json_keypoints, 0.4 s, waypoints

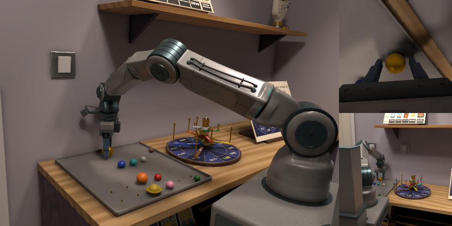R 713 94 29, 0 1 -100, 72 -70 0, 59. Base. Camera -127 722 423, 64 -74 -22, -75 -66 6
{"arm": {"points": [713.3, 92.8, 148.9, 685.0, 121.1, 29.0, 741.7, 66.1, 28.7]}, "base": [0.0, 0.0, 0.000]}

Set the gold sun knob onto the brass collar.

{"arm": {"points": [715.5, 91.3, 148.9, 700.7, 105.7, 29.0, 728.6, 78.5, 28.7]}}
